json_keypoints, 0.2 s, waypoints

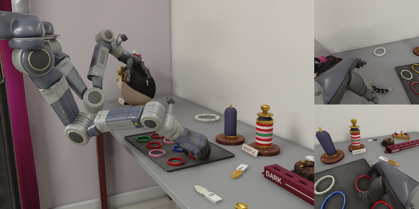R 593 -265 781, 29 48 -83, 86 -52 0, 38, tips 15 8 125, 15 78 126, 6 44 71, -10 41 63, -22 39 57. L 474 221 982, 16 -30 -94, -88 -48 0, 96, tips 15 12 123, 21 -106 124, 4 -106 125, -13 -107 122, -28 -104 102. Base. Camera 228 -1309 1209, 21 95 -22, 98 -22 -3
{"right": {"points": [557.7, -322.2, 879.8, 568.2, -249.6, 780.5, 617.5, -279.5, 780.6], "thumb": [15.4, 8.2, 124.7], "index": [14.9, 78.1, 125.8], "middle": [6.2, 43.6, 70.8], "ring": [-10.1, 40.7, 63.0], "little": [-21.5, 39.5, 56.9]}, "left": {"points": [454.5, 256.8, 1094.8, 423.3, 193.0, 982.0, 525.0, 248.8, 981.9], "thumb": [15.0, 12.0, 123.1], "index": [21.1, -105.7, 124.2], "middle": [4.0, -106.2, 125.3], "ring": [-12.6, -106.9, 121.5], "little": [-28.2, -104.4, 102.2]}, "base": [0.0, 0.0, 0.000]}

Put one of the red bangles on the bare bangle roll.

{"right": {"points": [567.3, -315.4, 906.9, 584.3, -246.8, 807.6, 620.7, -268.9, 807.7], "thumb": [15.4, 13.2, 124.7], "index": [15.1, 73.6, 124.7], "middle": [6.2, 43.6, 68.5], "ring": [-10.2, 40.7, 60.6], "little": [-21.5, 40.5, 55.2]}, "left": {"points": [454.4, 256.8, 1094.9, 423.2, 193.1, 982.1, 524.9, 248.9, 982.1]}, "base": [0.0, -0.2, 0.000]}
